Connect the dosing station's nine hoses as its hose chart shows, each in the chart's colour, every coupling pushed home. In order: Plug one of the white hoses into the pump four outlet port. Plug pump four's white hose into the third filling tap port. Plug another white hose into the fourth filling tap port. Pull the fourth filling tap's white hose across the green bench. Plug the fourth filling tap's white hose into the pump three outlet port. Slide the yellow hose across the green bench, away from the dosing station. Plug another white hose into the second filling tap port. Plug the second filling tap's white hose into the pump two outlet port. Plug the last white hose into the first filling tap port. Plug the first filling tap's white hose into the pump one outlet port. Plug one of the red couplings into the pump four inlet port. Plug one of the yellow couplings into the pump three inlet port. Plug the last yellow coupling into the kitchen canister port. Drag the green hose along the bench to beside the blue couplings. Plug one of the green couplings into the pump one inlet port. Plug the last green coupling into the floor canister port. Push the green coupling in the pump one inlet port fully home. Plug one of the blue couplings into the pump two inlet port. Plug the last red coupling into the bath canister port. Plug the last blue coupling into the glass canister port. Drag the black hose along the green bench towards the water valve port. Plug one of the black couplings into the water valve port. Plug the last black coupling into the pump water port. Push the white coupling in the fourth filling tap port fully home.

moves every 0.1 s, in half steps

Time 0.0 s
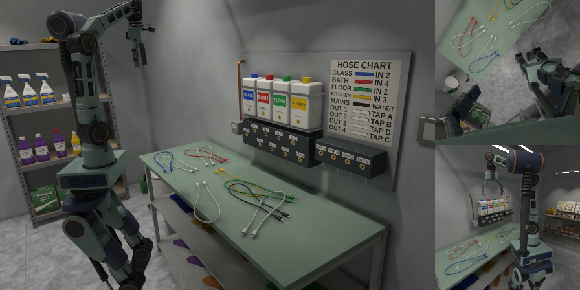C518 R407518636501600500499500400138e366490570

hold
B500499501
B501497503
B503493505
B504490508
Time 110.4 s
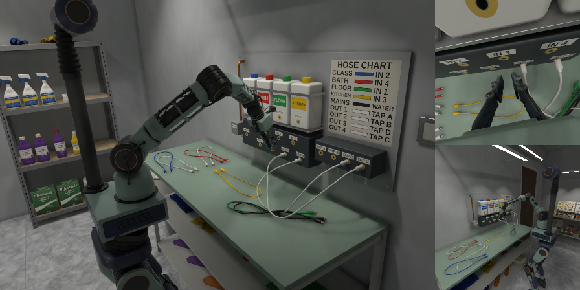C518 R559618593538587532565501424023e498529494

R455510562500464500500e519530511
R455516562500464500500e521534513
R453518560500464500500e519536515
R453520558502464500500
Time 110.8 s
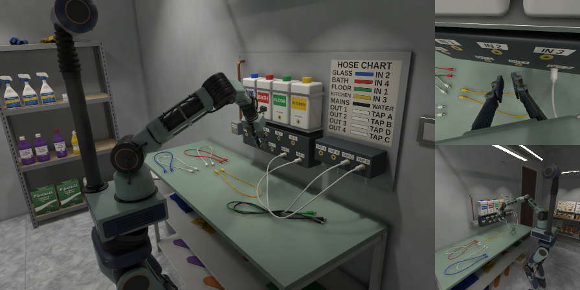C518 R549621606527587541583500445023e502536498

R453520556502464500500
R453522556502464500500
R451524555502464500500
R451526553500464500500
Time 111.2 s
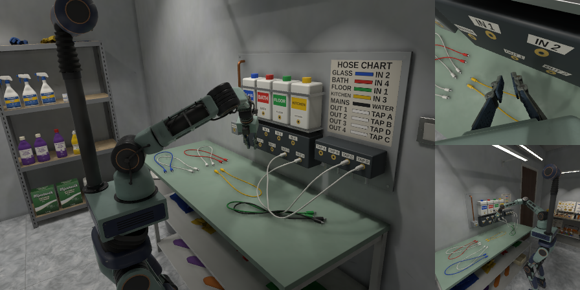C518 R539626619515587547595500469023e505544503

R448528551500464500500e514554531
R448530549502464500500
R448530547502464500500
R446530547502464500500
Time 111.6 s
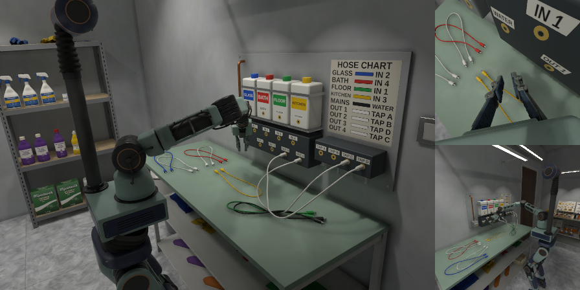C518 R527632630501587550600500497023e507555511

R444532545500464500500
R446534543500464500500
R446536539502464500500
R444540537502464500500
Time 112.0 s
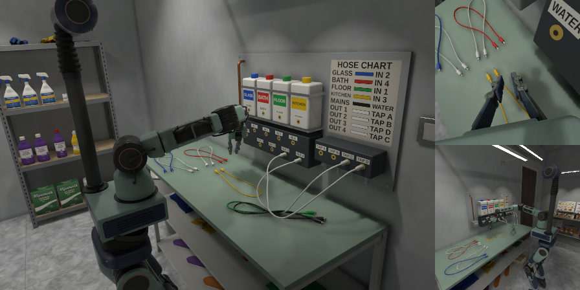C518 R515640639487587548597501524023e506566521

R446540535500464500500e482552547
R449542531500468500500e482554545
R457544524500472500500e480544539
R471540515502478500500
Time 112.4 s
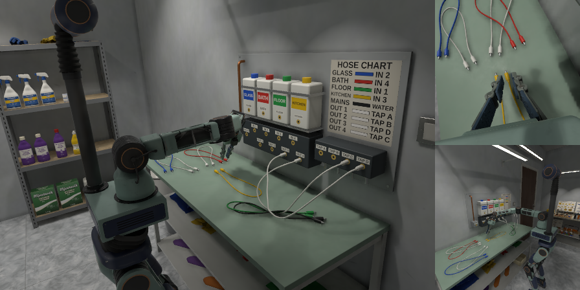C518 R504649646476587543588501548023e502576531

R480538509502488500500
R492528504
hold
R500502500
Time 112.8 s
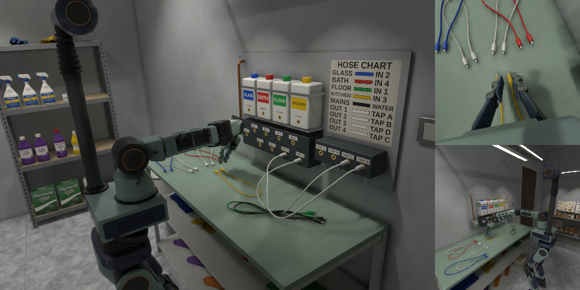C518 R502655647473587542585501553023e500580533

hold
R500500500
R500512502
R498532506500500498500
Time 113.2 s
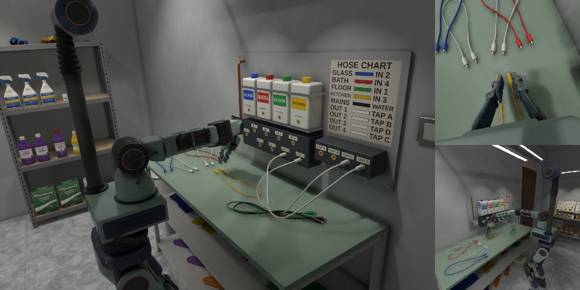C518 R502655647473587542585500552023e500581533

R498544506
R498546504
R502540502500500500500
R500532500
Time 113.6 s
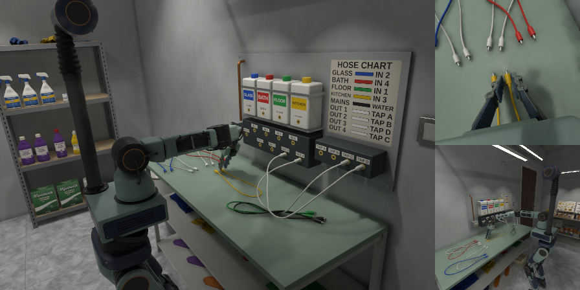C518 R501665648474587542585500553023e499586535

R500522500
hold
hold
R500500500500500500477
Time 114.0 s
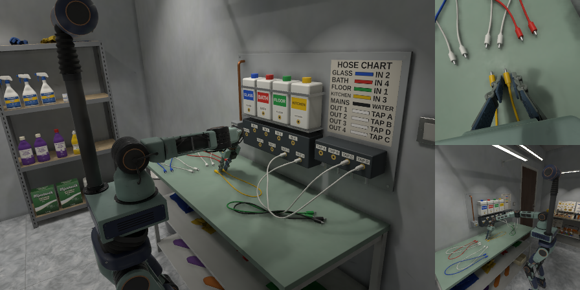C518 R501668648474587542585500553023e498587536

R500500500
hold
hold
hold
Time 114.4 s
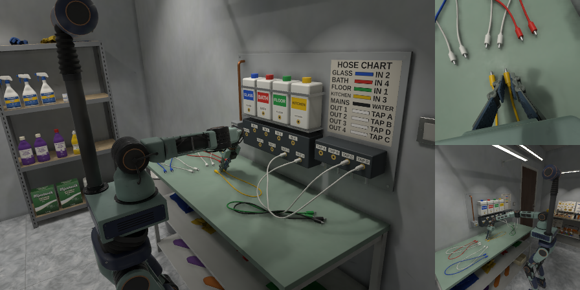C518 R501668648474587542585500553015e498587536

hold
hold
hold
R475500483500490500500e509500486
R446500467500478500500e518498469
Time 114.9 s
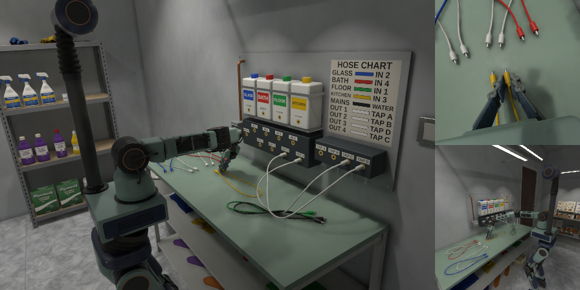C518 R499668647472587541583500555015e499587535

R429500451500472500500e524494461
R423500440500466500500e524494461
R420500430500464500500e524496459
R422500424498464502500
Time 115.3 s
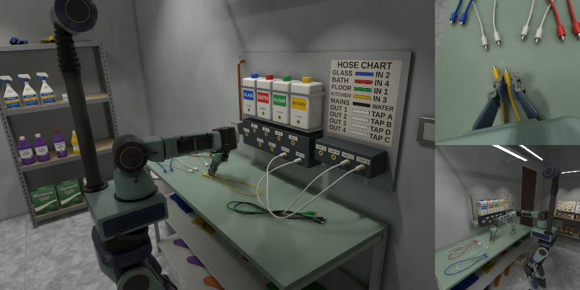C518 R483668635465587535568499573015e505585525

R430500421498464502500
R442500421498464502500
R452502430498470502500e512502469
R461500438498476500500e511504473
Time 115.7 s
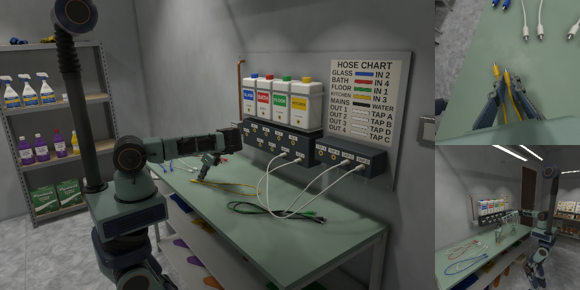C518 R469668618457587525548499588015e509584516

R471500449498480500500
R480500461498484500500
R491500478498492502500
hold
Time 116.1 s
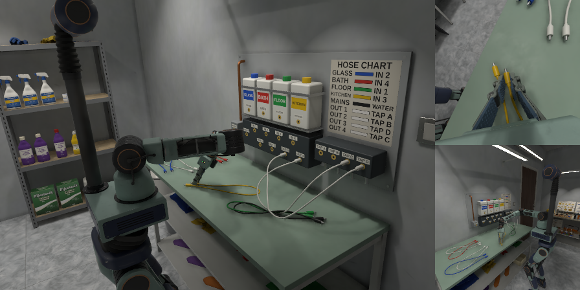C518 R465668610454587519538500592015e510584512

hold
hold
hold
R500500500500500500529
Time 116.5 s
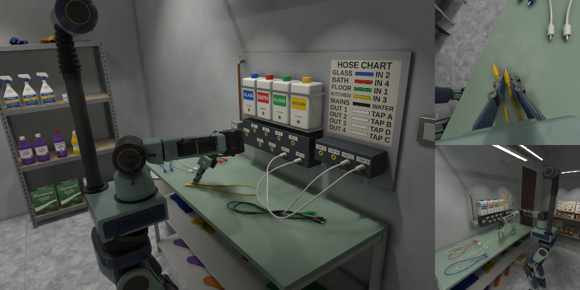C518 R465668609454587519538500593015e510584513

hold
hold
hold
hold
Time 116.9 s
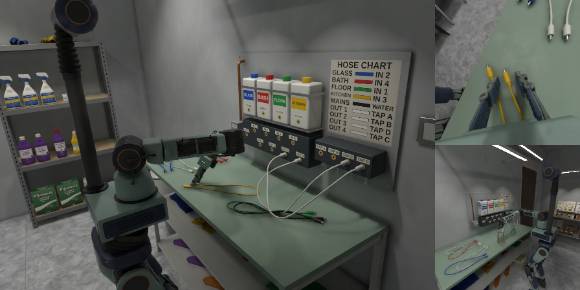C518 R465668609454587519538500593044e510584513

hold
R500496500500500500479
R500472502
R500448502500502500500
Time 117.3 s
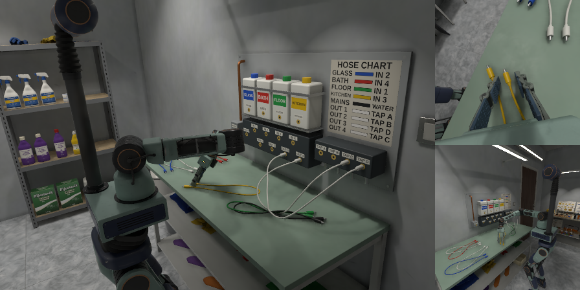C518 R465666610454587519538500593036e510583512

R500444504500514500500
R500454506500524500500
R502464504500530500500e507470474
R502468506500534502500e505470476
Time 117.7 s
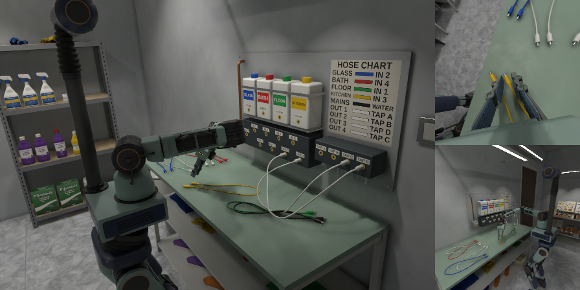C518 R465655611458587526552500585023e511574509

R502470508500534502500
R500470508500534502500
R502468508500536502500
R504468508502536500500
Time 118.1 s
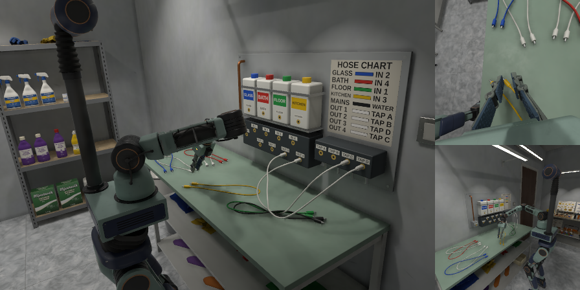C518 R465649612464586535571500571023e511564505

R504468510502536500500e490444491
R504470510500536502500
R507472512500536502500
R509472514500536500500
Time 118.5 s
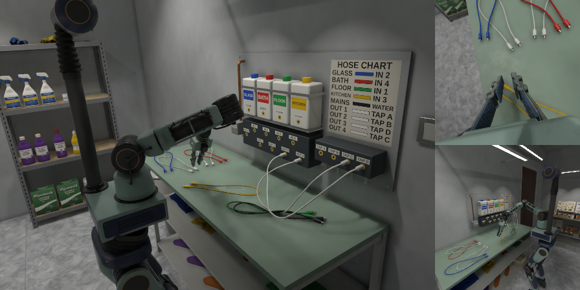C518 R467642615477586546589500545023e507550504

R511472513500536500500
R515472511500536500500e469440512
R519474511500536500500
R521478511500536500500
